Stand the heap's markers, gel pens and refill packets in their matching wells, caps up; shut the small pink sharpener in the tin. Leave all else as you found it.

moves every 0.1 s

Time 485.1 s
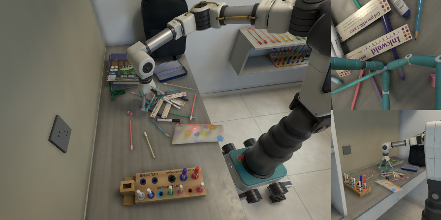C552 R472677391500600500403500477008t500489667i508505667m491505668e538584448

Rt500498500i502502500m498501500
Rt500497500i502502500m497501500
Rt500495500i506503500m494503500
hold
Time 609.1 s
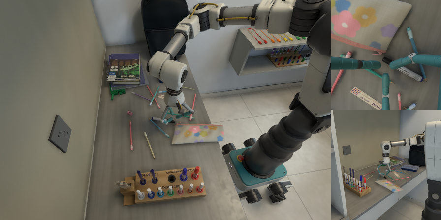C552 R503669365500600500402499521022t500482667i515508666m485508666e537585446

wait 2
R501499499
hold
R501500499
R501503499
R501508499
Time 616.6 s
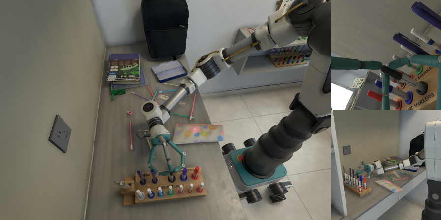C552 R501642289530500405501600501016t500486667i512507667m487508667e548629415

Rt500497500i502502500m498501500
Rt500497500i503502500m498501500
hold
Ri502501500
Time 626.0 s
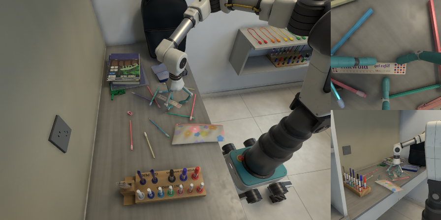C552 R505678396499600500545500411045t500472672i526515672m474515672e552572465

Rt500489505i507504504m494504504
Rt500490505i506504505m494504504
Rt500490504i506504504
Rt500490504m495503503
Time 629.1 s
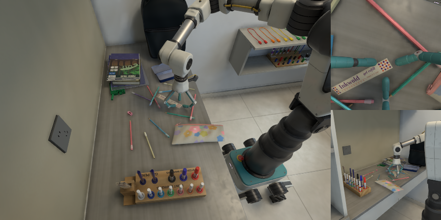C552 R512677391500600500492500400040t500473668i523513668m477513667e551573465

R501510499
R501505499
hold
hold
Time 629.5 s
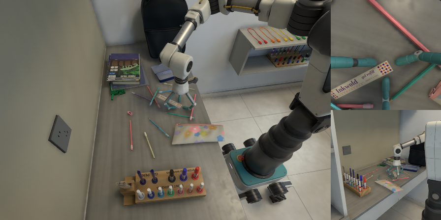C552 R511679391499600499492499400040t500474667i523513668m477513667e551574464

Rt500502501i497499500m503499500
Rt500508501i492496500m507496500
Rt500511501i489494500m510494500
Rt500503501i499499500m501499500
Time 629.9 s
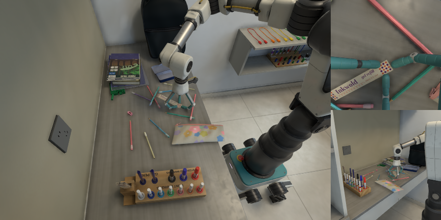C552 R511679391499600499492499400022t500482667i514508668m484509668e551574464

Rt500501499i498498498m503498498
Rt500502499i497498498m504497498
hold
hold
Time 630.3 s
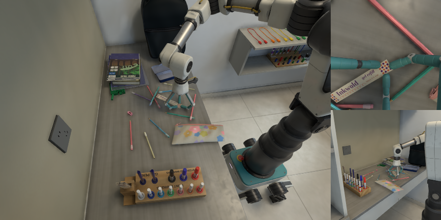C552 R511679391499600499492499400020t500482666i512507666m485509667e551574464

hold
R502496499
R502488499
R501469499
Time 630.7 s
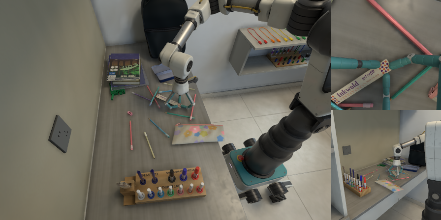C552 R512678391500600499492499400020t500482667i512506666m486509667e551573465

R499448497499501500500
R494428489495503499500e509477511
R487417479489507498500
R475412461478513495500
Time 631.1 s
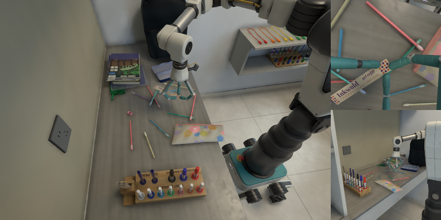C552 R509655387500600492488492401019t500482667i512506666m486509667e553567467

R464412444469518492500
R454414428460522487500
R447419419455524484500
R444434414453524480500
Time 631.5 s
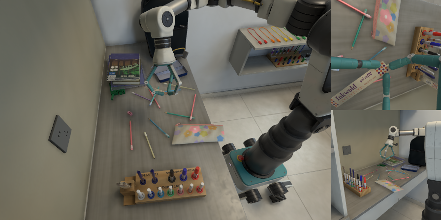C552 R496630365506590456465460415019t500482667i512507666m486509667e550566465

R443452413453523477500
R444475413454521474500
R445493413455518472500
R447506411455515471500
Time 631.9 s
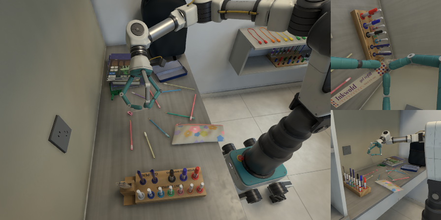C552 R475615331511548413432440459019t500482667i512507666m486509667e540578452

R449512409457512471500
R457515411462509473500
R467516417469506478500
R481514431479504485500
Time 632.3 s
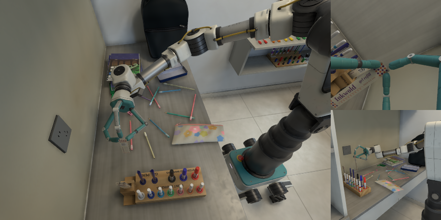C552 R460616303511505401413452488019t500482667i512507666m486509667e531601423

R493512447487502492500
R500508465
R503505478
hold
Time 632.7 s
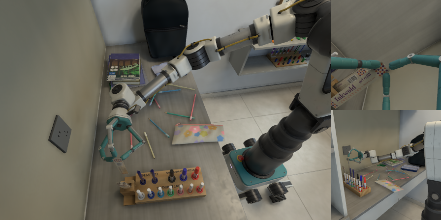C552 R459618291510496401411455493019t500482667i512507666m486509667e530608408

R502501495500501500500
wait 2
R502499499
hold
R502498498
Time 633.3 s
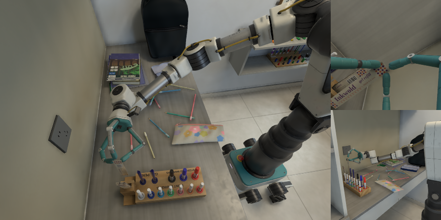C552 R459618290509496401411455494019t500482667i512507666m486509667e530608407

R502497497500500499500
R502496495
R503495492500501498500
R503494489499501497500
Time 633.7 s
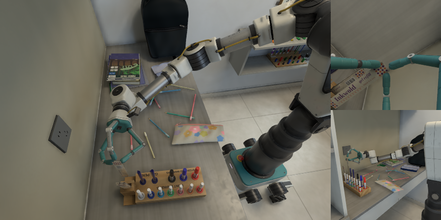C552 R459618289509496400410456494019t500482667i512507666m486509667e530608407

R503494487499502497500
R503496487499502496500
R503498487499502497500
R503499489499501497500
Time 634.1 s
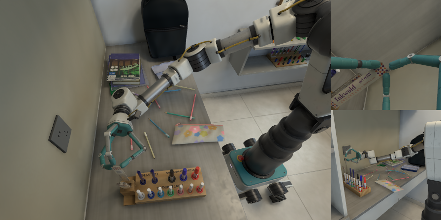C552 R459617285507494400409460496019t500482667i512507666m486509667e531609406

R502499491499501498500
hold
R502498497
hold
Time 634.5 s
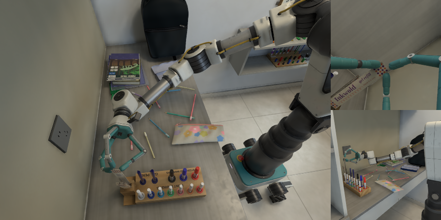C552 R459617283506493400408461497019t500482667i512507666m486509667e531610404

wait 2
R502500499
R502501499
R501503499
R501504500
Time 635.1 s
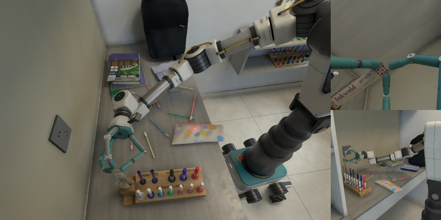C552 R459617283506493400408461497019t500482667i512507666m486509667e531610404

R501506500
R502507500
R502511500
R501516500
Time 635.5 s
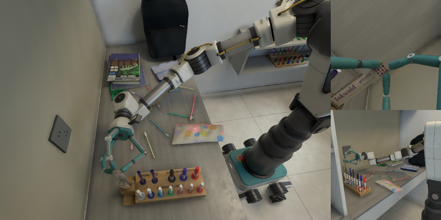C552 R459620283506493400408461497019t500482667i512507666m486509667e531611403

R501521499
R501524499
R502525499499500500500
R501524500
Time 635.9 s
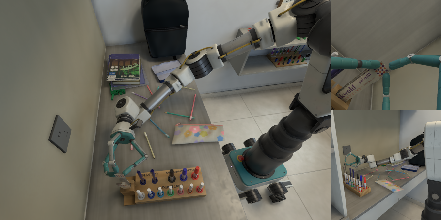C552 R459626283506493400408461497019t500482667i512507666m486509667e533614399

R501519500
R501513499
Rt500500499i503502501m500499500
Rt500496500i507504501m495502500
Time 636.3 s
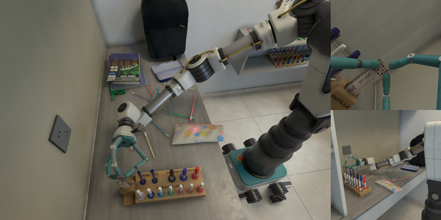C552 R459633283506492400408461498019t500482667i512507666m486509667e533615395

Rt500493501i510506502m492504501
Rt500493501m491504500
Rm496502500
Rt500499500
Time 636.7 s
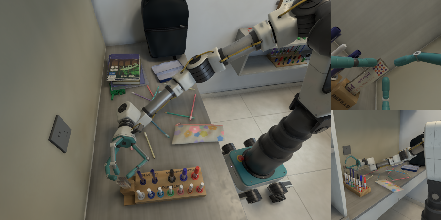C552 R459633283506492400408461498039t500474667i522513668m478513667e533615395

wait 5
R502499500
hold
hold
R502498504
R502496508
R501494517
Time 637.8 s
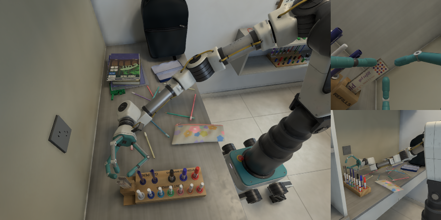C552 R459633285506492400408461498039t500474667i522513668m478513667e534616397

R500492524
R500492530502500500500
R501491533503500502500
R502492535505500513500
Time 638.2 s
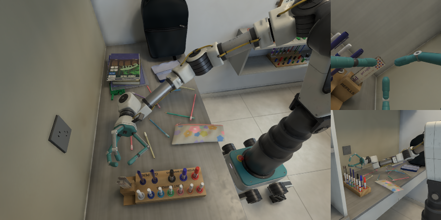C552 R459631294505495400408460497039t500474667i522513668m478513667e534615406

R503493535506499527500t500503500i497498500m502499500
R504494537506496544500t500505500i495497500m504497500
R506495539507493557500t500505500m504497500
R507495542508490563500t500505500i496498500m504498500
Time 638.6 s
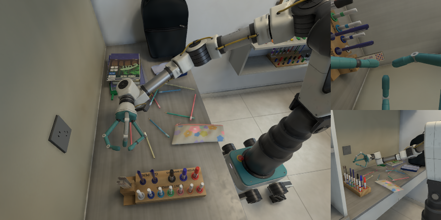C552 R460630307509506401438422489028t500479667i517510668m482510667e534611417

R507495545509488564500t500502499i497499499m502499499
R507494546510486562500t500507496i492495495m508496496
R508495546511483560500t500501499i499499499m501499499
R508495545511481559500t500504499i496497499m504497499
